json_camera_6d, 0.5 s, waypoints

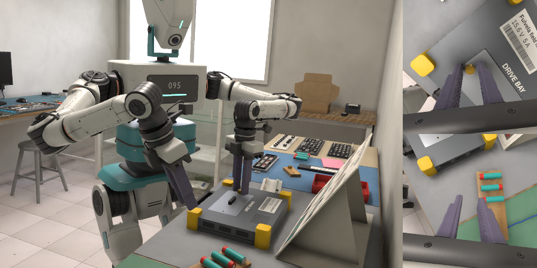R -32 152 829, 32 85 42, 51 23 -83, 28. L 126 177 1161, -5 97 23, 59 21 -78, 28. Base. Camera 492, 5 -97 -23
{"right": {"position": [-0.032, 0.152, 0.829], "rotation": [0.802, -0.479, 0.358, 0.506, 0.226, -0.832], "gripper": 0.028}, "left": {"position": [0.126, 0.177, 1.161], "rotation": [0.809, -0.094, 0.580, 0.585, 0.212, -0.782], "gripper": 0.028}, "base": [0.000, 0.000, 0.000]}

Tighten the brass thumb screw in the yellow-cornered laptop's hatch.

{"right": {"position": [-0.032, 0.152, 0.829], "rotation": [0.802, -0.478, 0.358, 0.506, 0.226, -0.832], "gripper": 0.028}, "left": {"position": [0.126, 0.176, 1.161], "rotation": [0.812, -0.093, 0.577, 0.582, 0.213, -0.785], "gripper": 0.012}, "base": [0.000, 0.000, 0.000]}
